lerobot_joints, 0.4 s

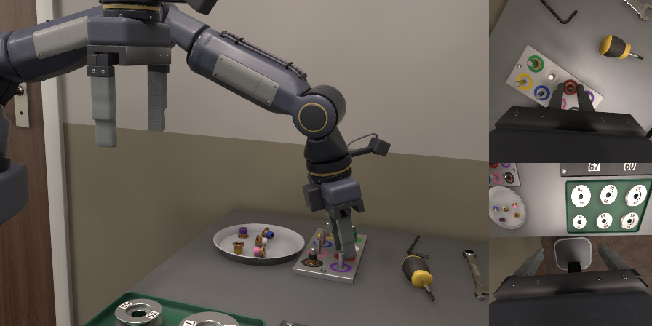R joints -24 40 11 80 -25 73 43, 483 -5 237, 0 0 -100, 0 -100 0, 110. L joints -2 74 -11 40 -19 54 33, 723 232 29, 22 11 -97, 43 -90 -1, 26. Torso joints 528. Camera 761 -518 327, -26 94 -22, 96 27 3
{"right_j1.pos": -23.8, "right_j2.pos": 40.2, "right_j3.pos": 10.6, "right_j4.pos": 80.2, "right_j5.pos": -24.8, "right_j6.pos": 73.1, "right_j7.pos": 42.5, "right_grip.pos": 100, "left_j1.pos": -2.2, "left_j2.pos": 73.8, "left_j3.pos": -11.1, "left_j4.pos": 40.0, "left_j5.pos": -19.3, "left_j6.pos": 54.0, "left_j7.pos": 33.5, "left_grip.pos": 24, "t1.pos": 528.4}

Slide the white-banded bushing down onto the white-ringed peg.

{"right_j1.pos": -23.8, "right_j2.pos": 40.2, "right_j3.pos": 10.6, "right_j4.pos": 80.2, "right_j5.pos": -24.8, "right_j6.pos": 73.1, "right_j7.pos": 42.6, "right_grip.pos": 100, "left_j1.pos": -2.7, "left_j2.pos": 70.8, "left_j3.pos": -10.6, "left_j4.pos": 41.4, "left_j5.pos": -18.7, "left_j6.pos": 56.9, "left_j7.pos": 32.6, "left_grip.pos": 17, "t1.pos": 528.4}
